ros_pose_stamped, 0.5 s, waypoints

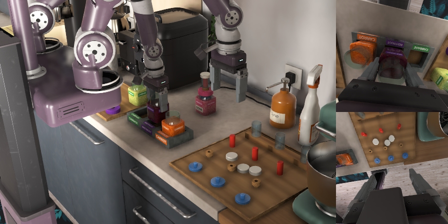R 371 -367 319, 0 0 -100, 0 -100 0, 94. L 409 52 108, 3 0 -100, 0 100 0, 65. Base. Camera -495 -1311 914, 51 73 -46, 81 -59 -5
right_pose: {position: {x: 0.3714, y: -0.3672, z: 0.3189}, orientation: {x: -1.000, y: 0.000, z: 0.001, w: 0.000}}
right_gripper: {position: 0.0940}
left_pose: {position: {x: 0.4091, y: 0.0520, z: 0.1078}, orientation: {x: 0.000, y: 1.000, z: 0.002, w: 0.017}}
left_gripper: {position: 0.0647}
base: {forward: 0.0000, left: 0.0000, turn_left: 0.000}

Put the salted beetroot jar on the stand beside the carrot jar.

right_pose: {position: {x: 0.3711, y: -0.3674, z: 0.3190}, orientation: {x: -1.000, y: 0.000, z: 0.001, w: 0.000}}
left_pose: {position: {x: 0.4090, y: 0.0525, z: 0.1008}, orientation: {x: 0.000, y: 1.000, z: 0.003, w: 0.017}}
left_gripper: {position: 0.0547}
base: {forward: 0.0001, left: 0.0000, turn_left: 0.000}
